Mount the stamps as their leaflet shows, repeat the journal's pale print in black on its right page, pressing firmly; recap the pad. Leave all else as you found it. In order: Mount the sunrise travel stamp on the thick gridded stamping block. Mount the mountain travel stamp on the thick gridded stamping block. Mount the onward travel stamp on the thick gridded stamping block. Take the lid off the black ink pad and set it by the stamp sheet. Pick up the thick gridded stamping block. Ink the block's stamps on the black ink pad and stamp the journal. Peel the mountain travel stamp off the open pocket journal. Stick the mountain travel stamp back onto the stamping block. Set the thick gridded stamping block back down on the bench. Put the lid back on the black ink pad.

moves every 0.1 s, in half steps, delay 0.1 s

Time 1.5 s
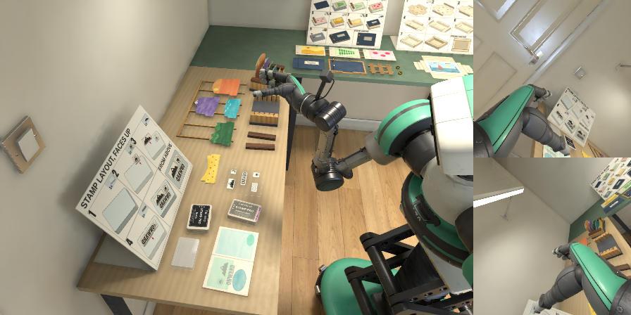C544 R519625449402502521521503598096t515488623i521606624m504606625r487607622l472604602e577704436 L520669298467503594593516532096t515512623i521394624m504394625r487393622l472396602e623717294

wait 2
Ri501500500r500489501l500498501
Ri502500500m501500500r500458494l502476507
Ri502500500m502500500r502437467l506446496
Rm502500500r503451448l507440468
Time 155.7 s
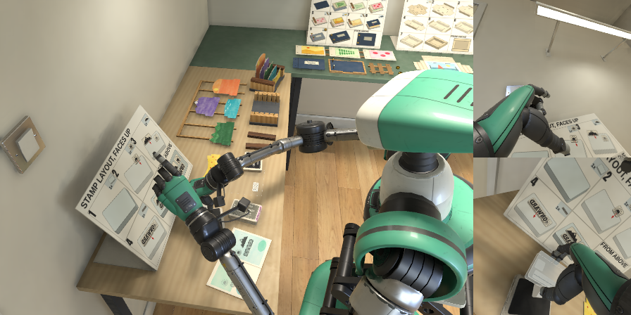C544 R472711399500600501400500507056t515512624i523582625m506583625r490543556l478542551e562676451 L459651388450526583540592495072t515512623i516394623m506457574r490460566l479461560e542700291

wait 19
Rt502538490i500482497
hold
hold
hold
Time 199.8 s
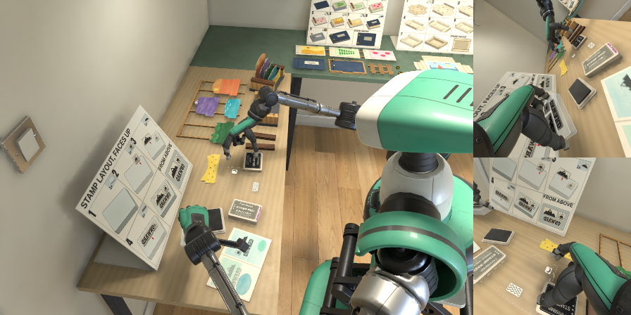C544 R507702454510591460401513506082t515499624i524595626m506596626r490540566l478539559e604683487 L469702376469592522501524403061t516505624i515404625m506455563r490458556l478459551e530661274

R534518525540498510500 L475534464466516506500
R533518524540498510500 L480538473471514506500
R531520524538498509500 L490550484480508504500
R528522520532498507500 L496556494
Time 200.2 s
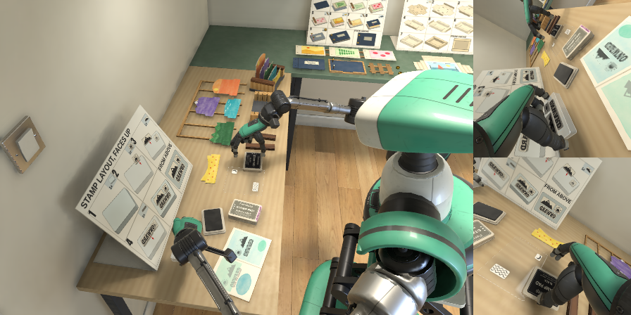C544 R514706461503599486400504507082t515499624i524595626m506596626r490540566l478539559e614680491 L465709369466594506489502401061t516505624i515404625m506455563r490458556l478459551e527660277

R518528513522498504500 L501546498
R510528507 L500526500
R504518502504500502500 L500510500
R502504501502500501500
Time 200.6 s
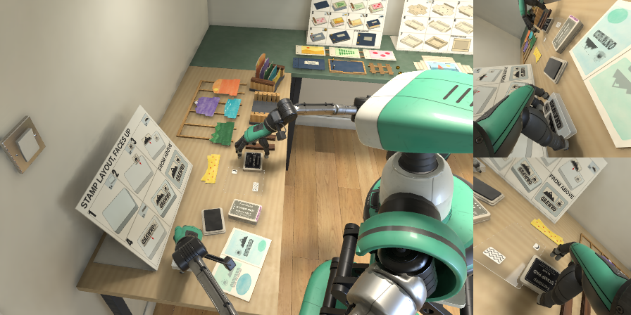C544 R517712464500600499400500506082t515499624i524595626m506596626r490540566l478539559e619680492 L465718369466594504489500401061t516505624i515404625m506455563r490458556l478459551e527663278

hold
hold
R502506496500502500500 Lt500485502i500515502
R504514495e504496500 Lt500497501i500503501
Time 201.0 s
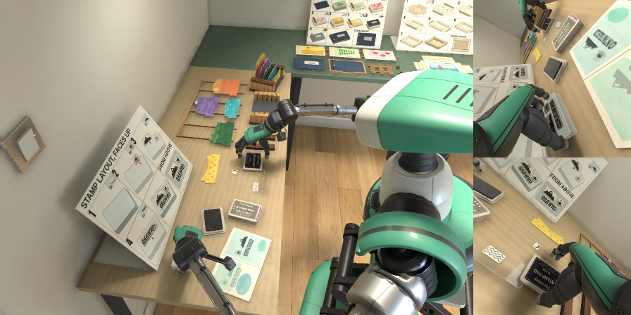C544 R517712464500600500400500506082t515499624i524595626m506596626r490540566l478539559e620680492 L464718369466594504489500401061t516505624i515404625m506455563r490458556l478459551e527663278

R504522495500502500500 Lt500501500i500499500
R503524499500502500500 Lt500501500i500499500
R502522501 L503490499t500501500i500499500
R500516500 L504478500t500502500i500498500
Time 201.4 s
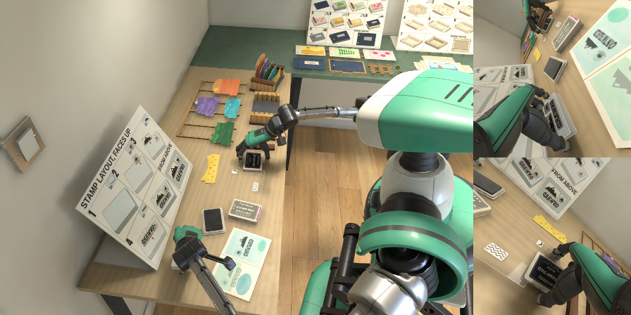C544 R518716463500600500400500508082t515499624i524595626m506596626r490540566l478539559e621680492 L465718369466594504489500401065t516508624i515401625m506455563r490458556l478459551e527663278

R500512500 L505462498t500505499i500493499m500501503r500501502l500501501
R501510498 L508456497t500504499m500500506r500501504l501503503
L505466498i500497499m500500506r500503505l500502505
Lt499500500m500500506r500501506
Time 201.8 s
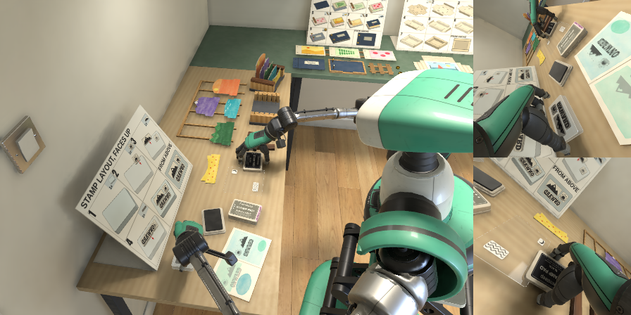C544 R517719463500600500400500508082t515499624i524595626m506596625r490540566l478539559e621681491 L466710368466594504489500401072t516512623i515395624m506456567r490459559l479461553e527661277

R500502500 Lm500501505l500500502
Lr500499503l501500502
Lm500500502r500500502
Lr500500502l501500502
R502504501 Ll500500502
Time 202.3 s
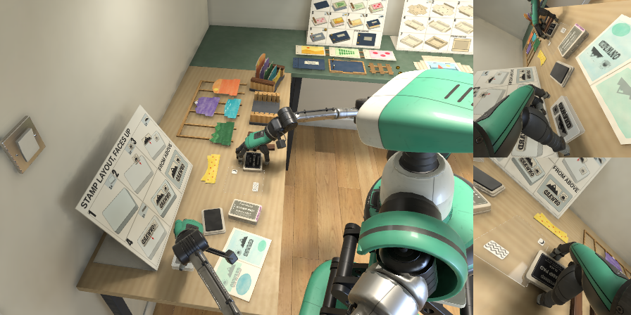C544 R517719463499600500400499508082t515499624i524595626m506595625r490540566l478539559e621681491 L466710368466594504489500401071t515512623i515395624m506457574r490460565l479461558e527661277

R502506501
hold
R500508500
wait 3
R502504501t500505500i500496500m500495500
R502500501
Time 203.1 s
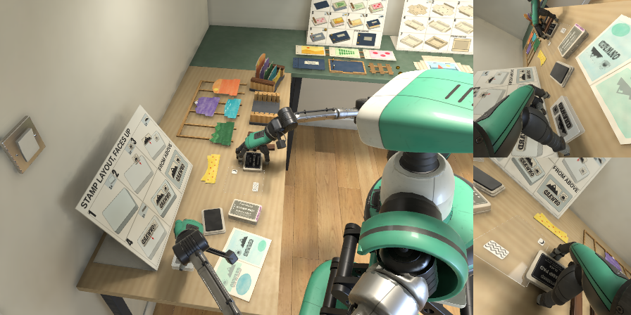C544 R517719463499600500400499508082t515498624i524595626m506595625r490540566l478539559e621681491 L466710368466594504489500401071t515512623i515395624m506456574r490460566l479461559e527661277

Rt500506500i500496500
R500500500t500506500i500496500m500495500
Rt500506500i500496500m500495500
Rt500506500i500496500m500495500
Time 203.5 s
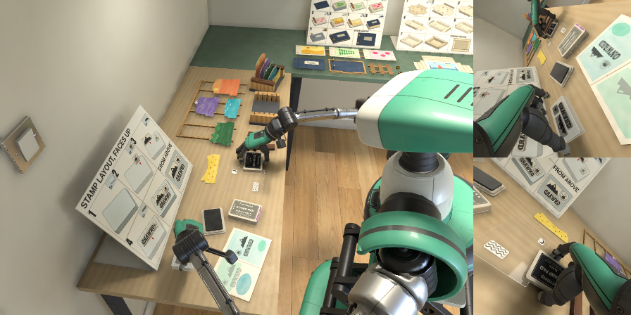C544 R518719463500600500400500508072t515503624i524590626m506591625r490540566l478539559e621681491 L466710368466594504489500401071t515512623i515395624m506456574r490460566l479461559e527661277

Rt500506500i500495500m500495500
R500500500t500506500i500498500m500497500
Rt501520499i499492500m500491499r500500498l501500498
Rt502532496i499485499m500485498r500500497
Rt503536494i499482499m500483497r500500497l501500497
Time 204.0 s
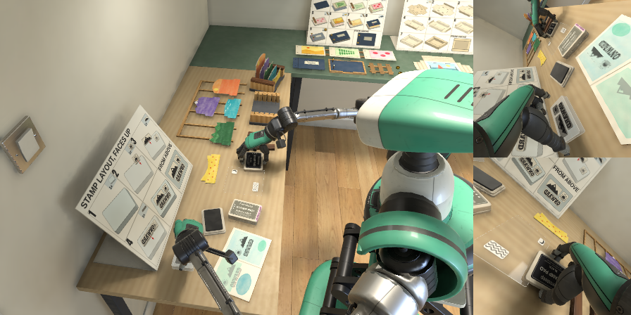C544 R518719463500600500400500508065t515507624i524587625m506588625r490540565l479539558e621681491 L466710368466594504489500401071t515512623i515395624m506456574r490460566l479461559e527661277

Rt503537493i499481499m500481497r500500497
R500490500r500500497l500500498 L504494495501500503500
R500474500i498481498r500500497l500500498 L508484488502500505500
R492460485r500500497l500501498 L515468478504500511500
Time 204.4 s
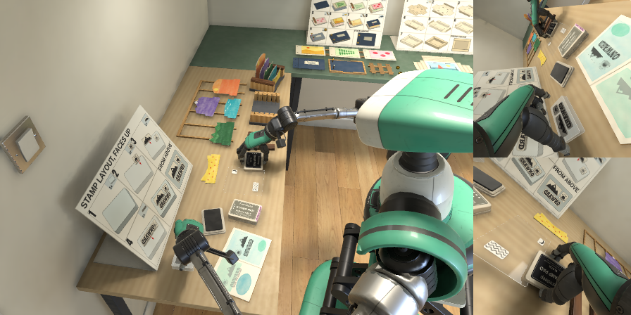C544 R518718463500600500400500508064t515508624i524587626m507587625r490540562l479539556e621681491 L466709368466594504489501401071t515512623i515395624m506456574r490460566l479461559e528660277

R474458461500498500500 L521452466508498515500
R458466435498494499500r500501497l500501498 L526446459509498518500
R448480420498490499500 L526446459509498518500
R444488413500488500500 L522456468508500515500
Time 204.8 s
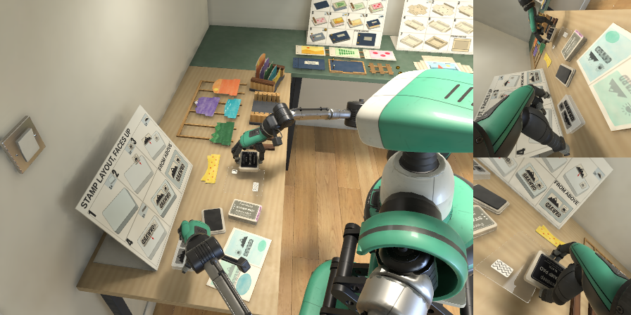C544 R512710454500600499400500505064t515508624i524586625m507587625r490541558l479541553e613682489 L470699361455589509490505401071t515512623i515395624m506456574r490460566l479461559e535656268

R445492412502488501500r500501499l500501498 L516468476506500512500
R445492412502488501500 L509480486504500506500
R447492411500490500500e423504457
R446492410497490501500r499501499e427498454 L501498498
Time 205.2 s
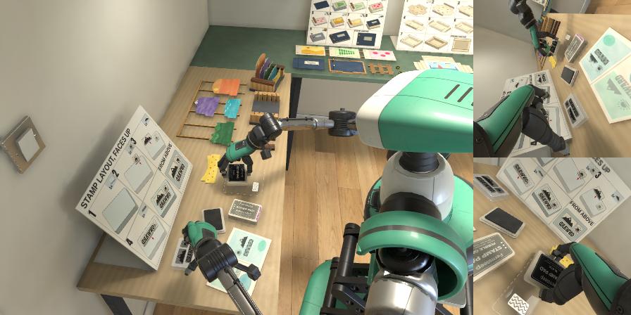C544 R500709436501600500400501497064t515508624i524586625m507587625r490542557l478542551e596686481 L473693357449585512490508401071t515512623i515395624m506456574r490460566l479461559e543651262

R445494412499490502500 L500500500500500500500
R445496412499490502500
R445496412500490500500
R448498415500490500500
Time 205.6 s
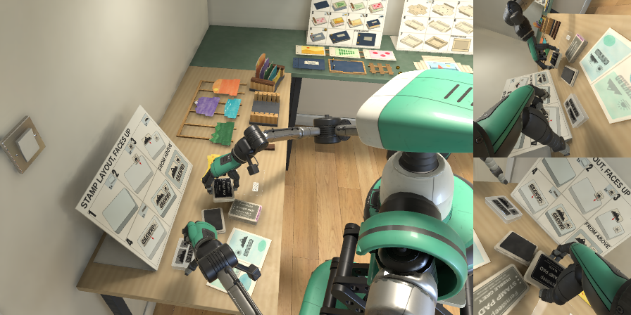C544 R489708418501600499401501490064t515508624i524586625m507587625r490542556l478542551e581685470 L473693357449585512490508401071t515512623i515395624m506456574r490460566l479461559e543651262

R450498419501492503500
R459500434501494503500
R470498452501496503500
R482498473
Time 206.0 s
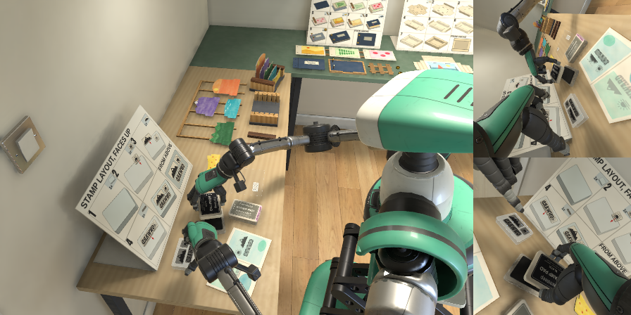C544 R480707403501600500401501484064t515508624i524586625m507587625r490542556l478542551e569683458 L473693357449585512490508401071t515512623i515395624m506456574r490460566l479461559e543651262

R493500488499498502500
hold
hold
hold
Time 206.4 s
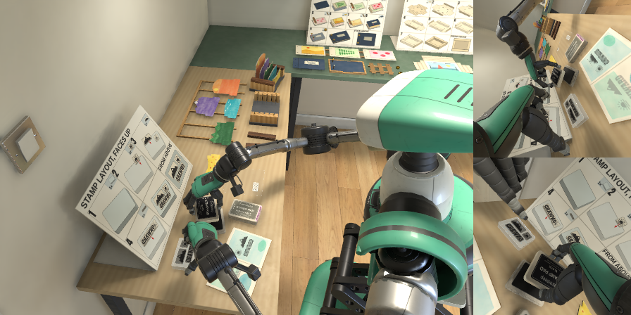C544 R478707400500600500401500483064t515508624i524586625m507587625r490542556l478542551e567682454 L473693357449585512490508401071t515512623i515395624m506456574r490460566l479461559e543651262

hold
R512508493500502500500
R525518485
R529526481500502500500
R527528482500502500500e511514505
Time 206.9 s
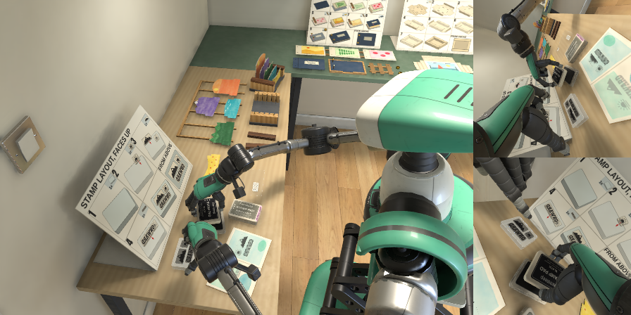C544 R481709399500600500401500484064t515508624i524586625m507587625r490542556l478542551e568684455 L473693357449585512490508401071t515512623i515395624m506456574r490460566l479461559e543651262

R517526488
R508522497
R502518501
R500516500
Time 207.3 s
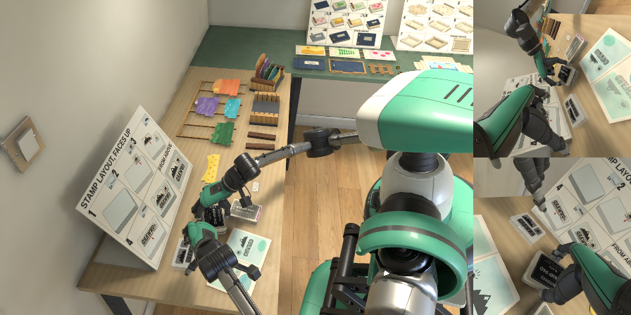C544 R484714396500600500401500485064t515508624i524586625m507587625r490542556l478542551e570686456 L473693357449585512490508401071t515512623i515395624m506456574r490460566l479461559e543651262

R500510500
hold
hold
hold
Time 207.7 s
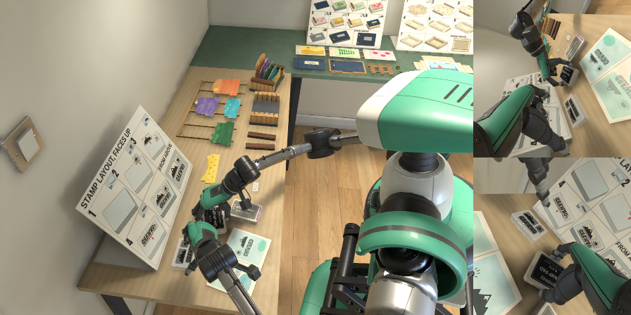C544 R484716396500600500401500485064t515508624i524586625m507587625r490542556l478542551e571687455 L473693357449585512490508401071t515512623i515395624m506456574r490460566l479461559e543651262

R500506500
R500514500
R500518500
R502522501
R502524501
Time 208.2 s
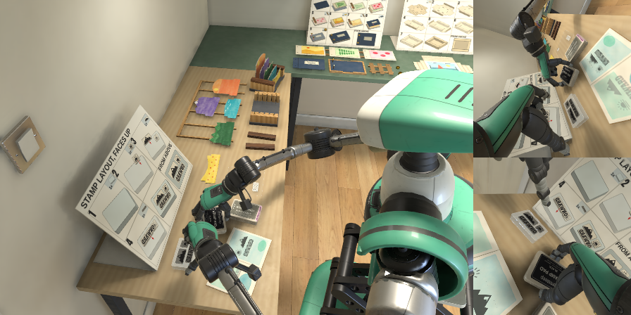C544 R484717396499600500401499485064t515508624i524586625m507587625r490542556l478542551e571688455 L473693357449585512490508401071t515512623i515395624m506456574r490460566l479461559e543651262

hold
hold
R501520503
R502512501
R502504501
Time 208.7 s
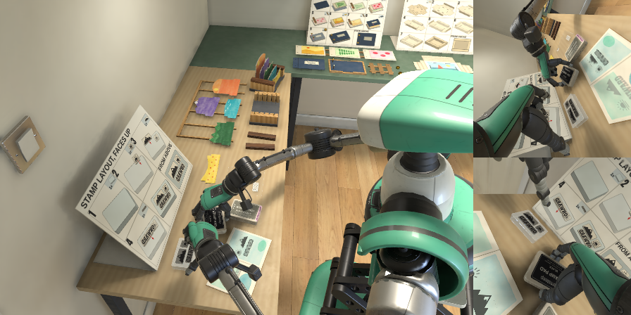C544 R484717396499600500401499485064t515507624i524586625m507586625r490542556l478542551e571688455 L473693357449585512490508401071t515512623i515395624m506456574r490460566l479461559e543651262

R500496500
R500488500
R502488501
hold
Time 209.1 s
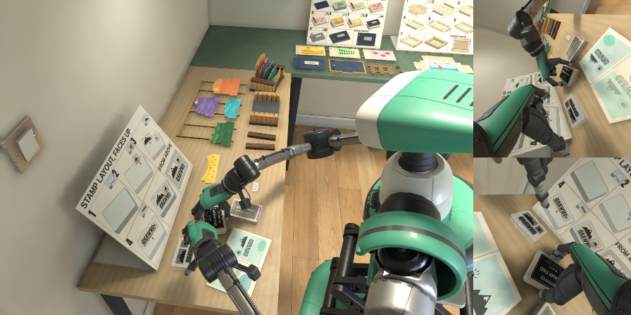C544 R484715396500600500401500485064t515508624i524586625m507587625r490542556l478542551e571687455 L473693357449585512490508401071t515512623i515395624m506456574r490460566l479461559e543651262

hold
hold
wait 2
R500492500
R500486500
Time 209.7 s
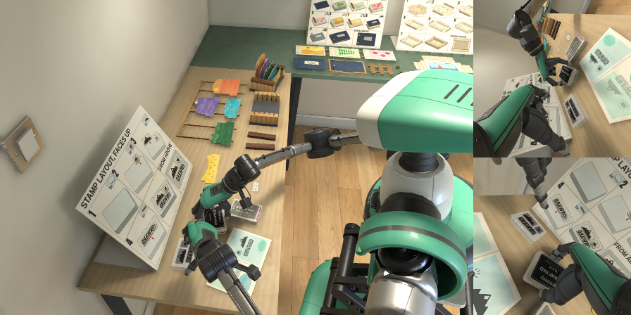C544 R484715396500600500401500485064t515508624i524586625m507587625r490542556l478542551e571687455 L473693357449585512490508401071t515512623i515395624m506456574r490460566l479461559e543651262

R501484498
R501486498
R500490500
hold
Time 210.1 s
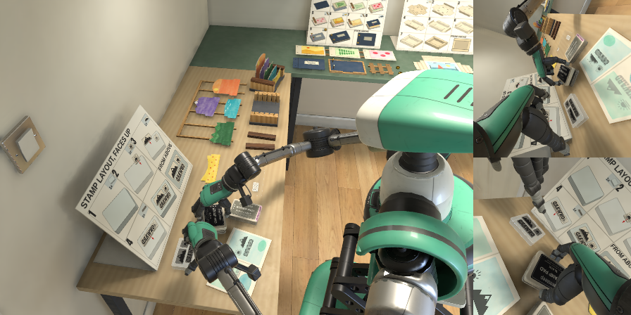C544 R484712396500600500401500485064t515508624i524586625m507587625r490542556l478542551e570686455 L473693357449585512490508401071t515512623i515395624m506456574r490460566l479461559e543651262

hold
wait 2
R497508501
R497518501502500501500
R497522501
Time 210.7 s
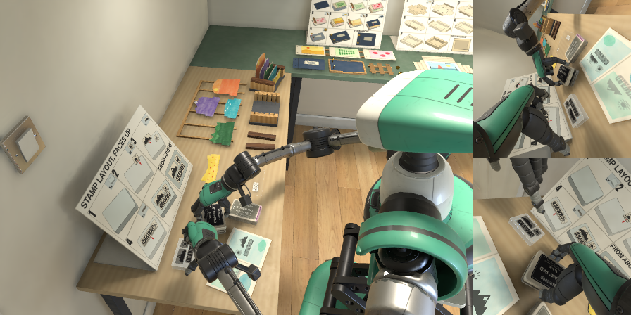C544 R484713396500600500401500485064t515508624i524586625m507587625r490542556l478542551e570686455 L473693357449585512490508401071t515512623i515395624m506456574r490460566l479461559e543651262

R500520500
R500512500
hold
hold
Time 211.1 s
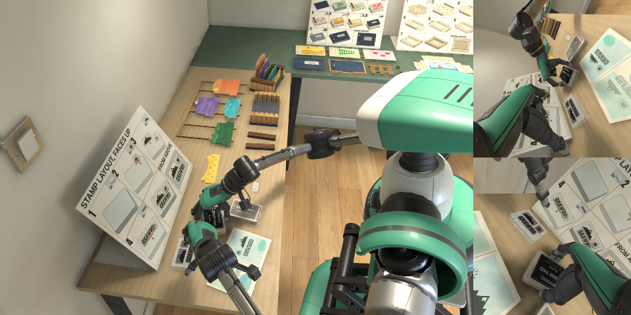C544 R484716396499600501401500485064t515508624i524586625m507587625r490542556l478542551e571687455 L473693357449585512490508401071t515512623i515395624m506456574r490460566l479461559e543651262

hold
R502506501
R502512501
R502518501
R501524503501502498500
R501524503499502497500
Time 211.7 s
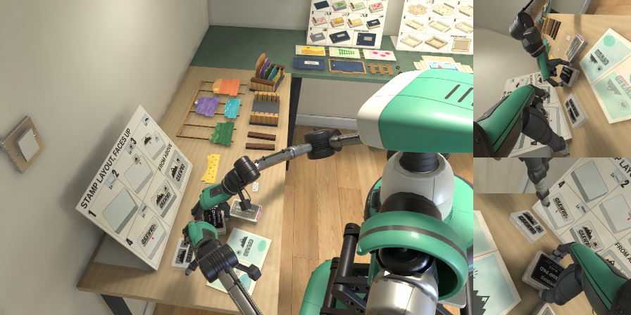C544 R484717396499600501401499485064t515508624i524586625m507587625r490542556l478542551e571688455 L473693357449585512490508401071t515512623i515395624m506456574r490460566l479461559e543651262

hold
R501522503501500498500
R501522503505500498500
hold
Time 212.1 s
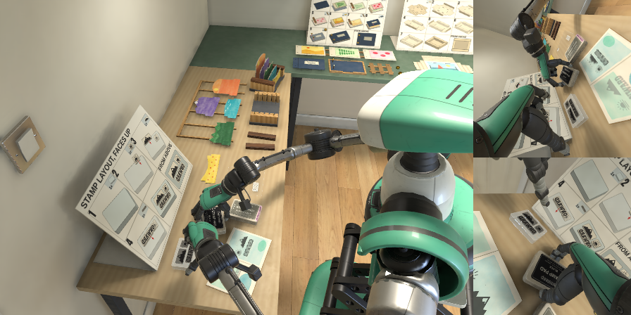C544 R484717396499600500401499485064t514508624i524586625m507587625r490542556l478542551e571688455 L473693357449585512490508401071t515512623i515395624m506456574r490460566l479461559e543651262

R501522503501500498500
hold
hold
R501510503
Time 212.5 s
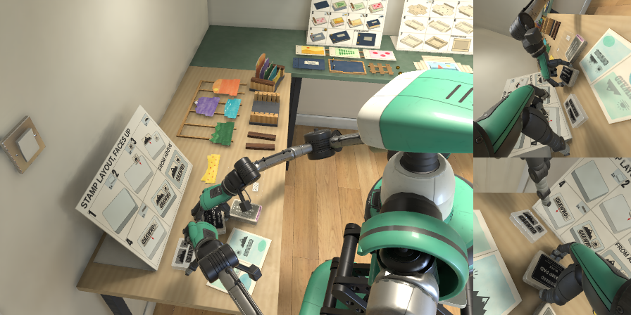C544 R484717396499600501401499485064t514508624i524586625m507587625r490542556l478542551e571688455 L473693357449585512490508401071t515512623i515395624m506456574r490460566l479461559e543651262

R501500503
R501494503
R501488503
R500480500
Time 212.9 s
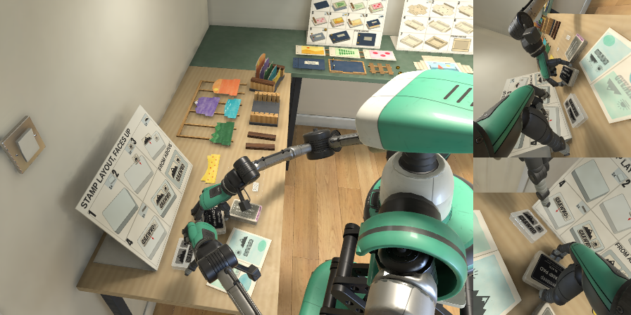C544 R484716396500600502401500485064t515508624i524586625m507587625r490542556l478542551e571688455 L473693357449585512490508401071t515512623i515395624m506456574r490460566l479461559e543651262

R501476498
R501484498
Re496492505
hold
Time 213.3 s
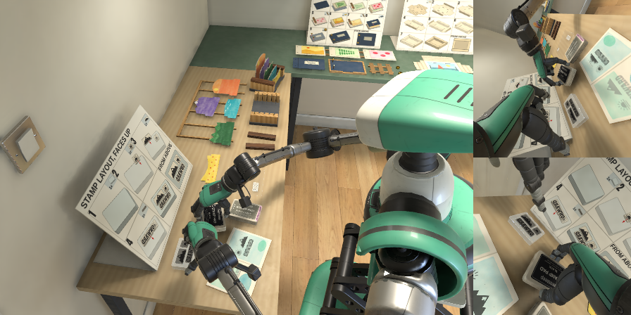C544 R484713397500600502401500485064t515508624i524586625m507587625r490542556l478542551e570686455 L473693357449585512490508401071t515512623i515395624m506456574r490460566l479461559e543651262

hold
hold
R490500502500506500500
R478500505500514500500
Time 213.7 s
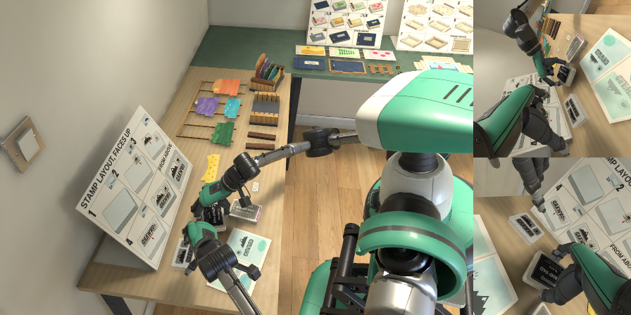C544 R484713397500600502401500485064t515508624i524586625m507587625r490542556l478542551e570686455 L473693357449585512490508401071t515512623i515395624m506456574r490460566l479461559e543651262

R466500506500520500500
R462502506500522500500
R462504506500522500500
R466508506499520502500
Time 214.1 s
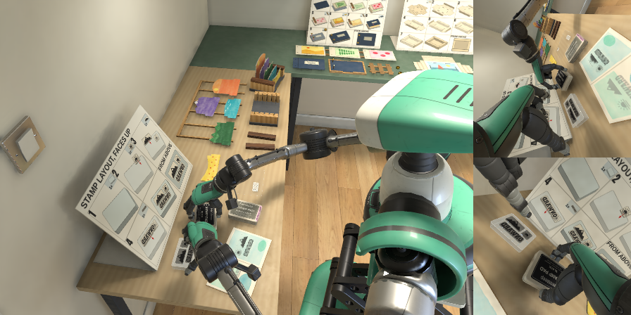C544 R477713398500600502400500499064t515508624i524586625m507587625r490542556l478542551e566684451 L473693357449585512490508401071t515512623i515395624m506456574r490460566l479461559e543651262

R480514504499512502500
R492518503
R499514502500502500500
hold
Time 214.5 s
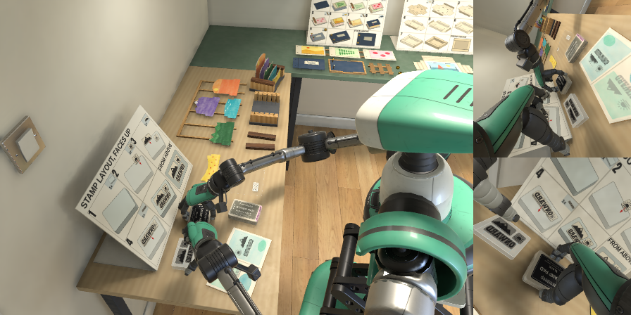C544 R473716398500600501400500507064t515508624i524586625m507587625r490542556l478542551e565683447 L473693357449585512490508401071t515512623i515395624m506456574r490460566l479461559e543651262

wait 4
R500502500
hold
hold
Rt501519498i499491500m500491499
R500504500t500499500i500499500m500499500
Ri500501500m500501500
Rt500499500i500502500m500502500
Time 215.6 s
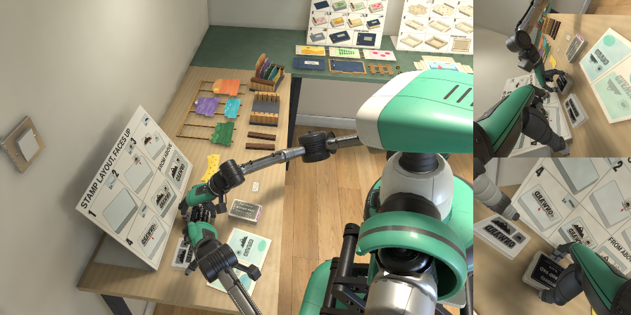C544 R473717398500600501400500507066t514506624i524587625m507587625r490542556l478542551e565684447 L473693357449585512490508401071t515512623i515395624m506456574r490460566l479461559e543651262

Rt500499500i500502500m500502500
Rt500498500i500503500m500502500
Rt500492500i500507500m500508500r500500503l500499503
Rt501489500i500512500m500513500r500499504
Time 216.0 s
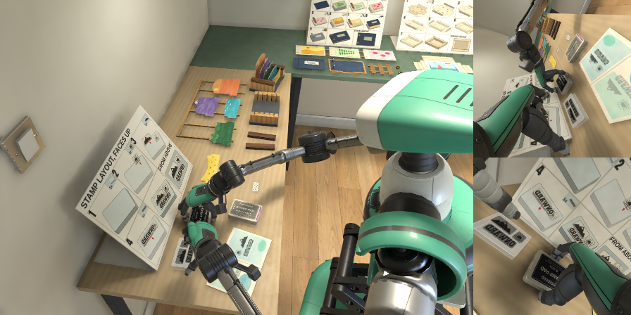C544 R473717398500600501400500507071t514504624i524589625m507590625r490542556l478542551e565684447 L473693357449585512490508401071t515512623i515395624m506456574r490460566l479461559e543651262

Rt501489500i500509501m500512500r501497504l501498506
Rt500494500i500505500m500505500r500499505
Rt500499500r500499505l500500503
Rr500500504l500500502
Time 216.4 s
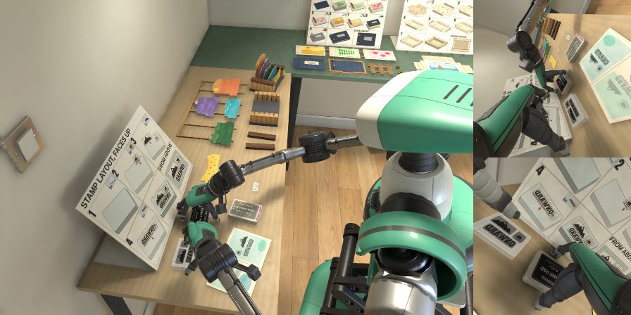C544 R473717398500600501400500507095t515492624i524601626m507603625r490540561l478540556e565684447 L473693357449585512490508401071t515512623i515395624m506456574r490460566l479461559e543651262

Rl500500502
hold
Rr500500501 L504498497
L511496496
R502494501 L520494492
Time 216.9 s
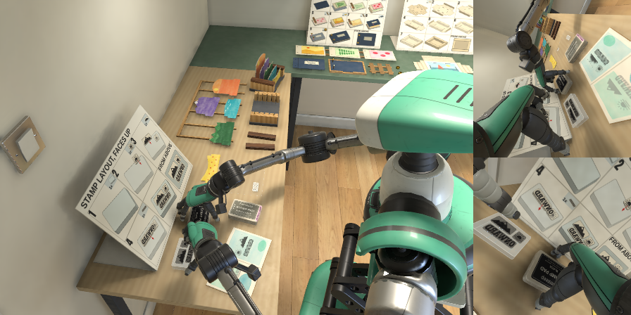C544 R473717398500600501400500507095t515492624i524602625m507602625r490540566l478540559e565684447 L473693357449585512490508401071t515512623i515395624m506456574r490460566l479461559e543651262

R502488501 L528492489
R502476501 L536488486
R503468499 L543486485
R511456505499500506500 L549484481
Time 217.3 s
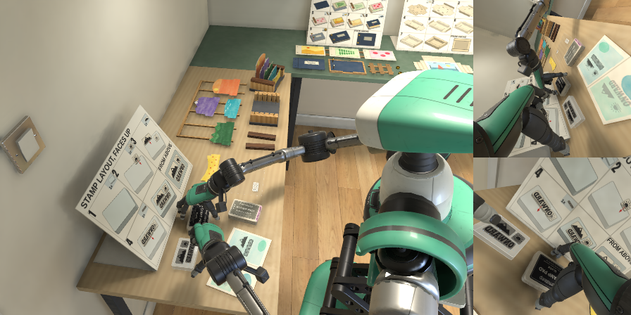C544 R473715399500600501400500507095t515492624i524602625m507602625r490540566l478540559e565683447 L478692355449585512490508401071t515512623i515395624m506456574r490460566l479461559e548649259

R524448518499502517500 L552484480
R537444533497504525500 L552484480
R545446539495504529500e547516569 L548484483
R548448539496502531500 L541486484e544486486
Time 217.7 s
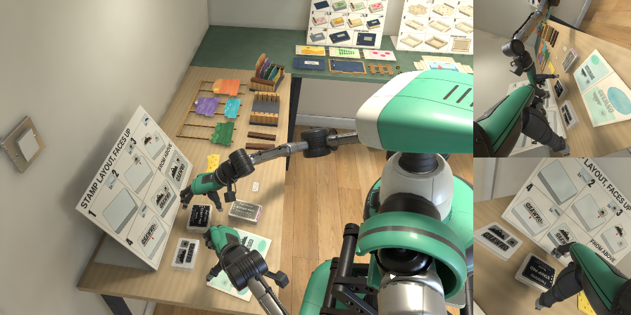C544 R477705402490599500401490509095t515492624i524602625m507602625r490540566l478540559e568684454 L488688351448585512490508401071t515512623i515395624m506456574r490460566l479461559e557643255

R545454535497502530500 L534490485e538492489
R537462529496502522500 L526494488
R525472521497502516500 L519496493
R514484513497502510500 L511496496
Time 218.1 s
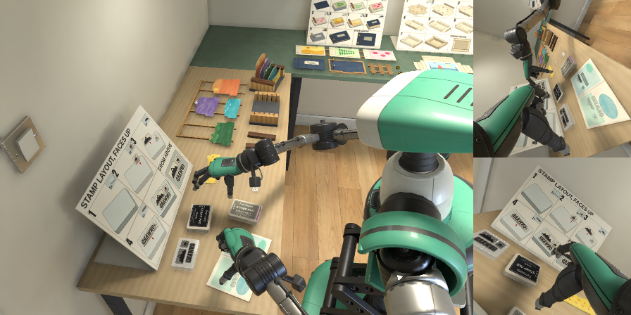C544 R485695409470595497405471511095t515492624i524602625m507602625r490540566l478540559e578687466 L495686348448585512490508401071t515512623i515395624m506456574r490460566l479461559e566641253

R506494505
L501500498
hold
hold
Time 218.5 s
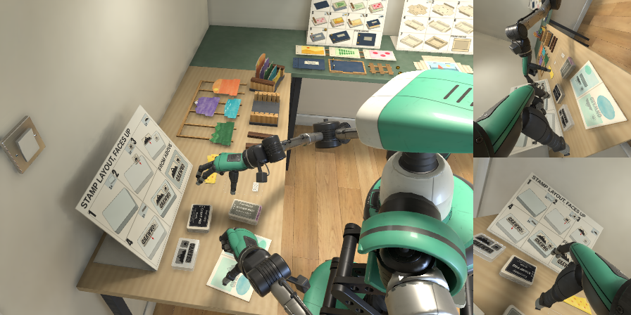C544 R487693411466594496407467512095t515492624i524602625m507602625r490540566l478540559e581688468 L497686348449585512490509401071t515512623i515395624m506456574r490460566l479461559e567640252

hold
hold
hold
hold
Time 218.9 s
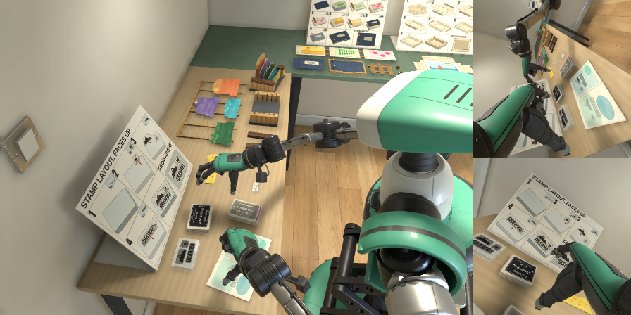C544 R487693411466594496407467512095t515492624i524602625m507602625r490540566l478540559e581688468 L497686348449585512490508401071t515512623i515395624m506456574r490460566l479461559e567640252

hold
hold
hold
hold
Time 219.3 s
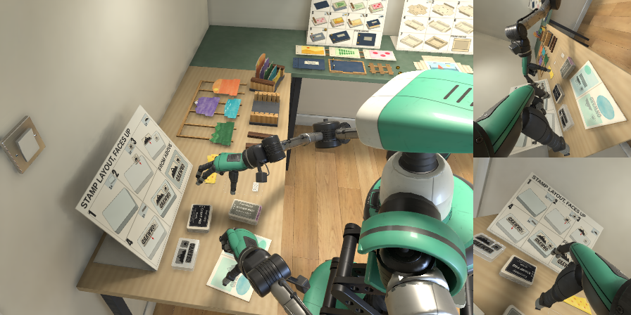C544 R487693411466594496407467512095t515492624i524602625m507602625r490540566l478540559e581688468 L497686348449585512490508401071t515512623i515395624m506456574r490460566l479461559e567640252

done
